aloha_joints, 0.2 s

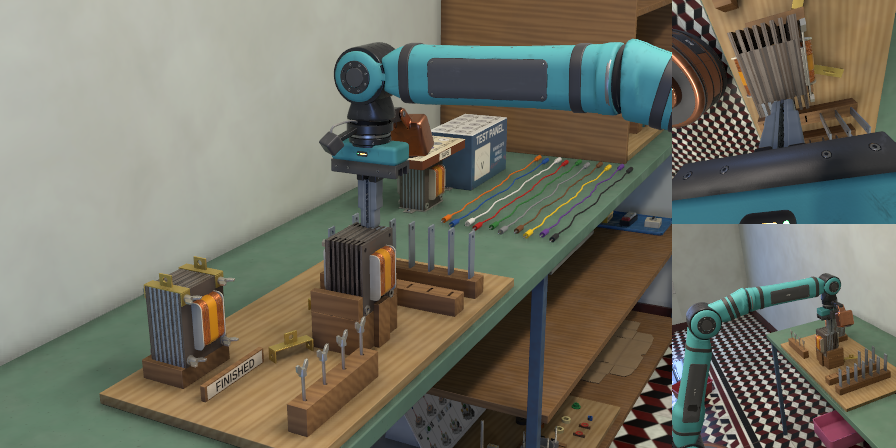R joints -9 14 78 1 88 90, 792 116 205, 0 2 -100, 99 15 0, 3. Base. Camera -61 1214 653, 61 -73 -31, -77 -64 -3
[-0.152, 0.242, 1.363, 0.016, 1.530, 1.569, 0.03, 0.000, 0.000, 0.000]

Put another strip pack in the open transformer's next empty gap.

[-0.153, 0.243, 1.363, 0.016, 1.530, 1.570, 0.16, 0.000, 0.000, 0.000]
